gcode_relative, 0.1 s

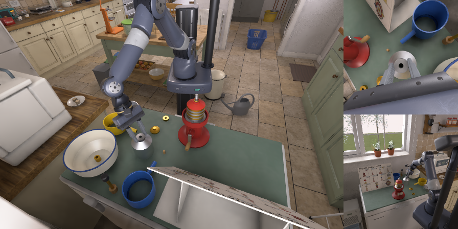R 599 -147 129, 25 36 -90, 82 -57 0, 37. Base. Camera 991 58 645, -71 -12 -69, -12 99 -5

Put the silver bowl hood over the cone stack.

G91 G1 X-2.1 Y4.0 Z16.9 A0.0 B0.0 C0.0 S0.0
